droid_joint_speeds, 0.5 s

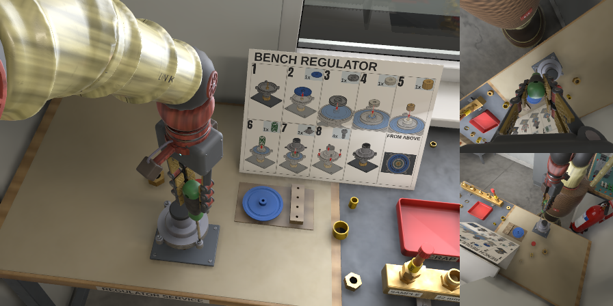R joints 14 -12 32 118 0 42 19, 401 -94 261, 1 0 -100, 55 83 0, 30. Torso joints 253. Camera -37 -179 950, 61 4 -79, 7 -100 1

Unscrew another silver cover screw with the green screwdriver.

[0.00, 0.00, 0.00, 0.01, 0.00, -0.01, 2.24, 0.84, 0.000]
